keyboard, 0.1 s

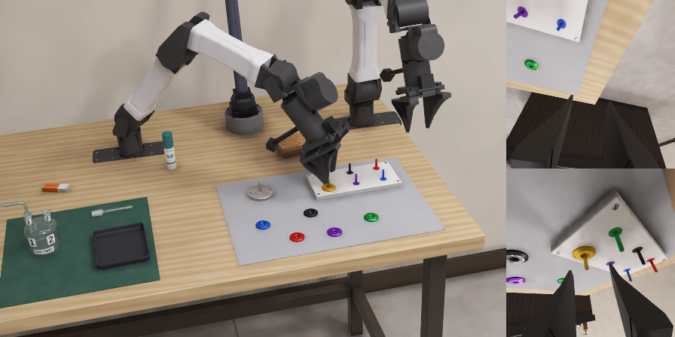R 96 975 1606, 54 82 -17, 37 -5 93, 46. L 296 872 1616, 11 92 -37, 96 -1 26, 44. Camera 1023, -4 51 86, 100 7 0

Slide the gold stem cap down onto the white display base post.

R> a8 r19 w4 l1
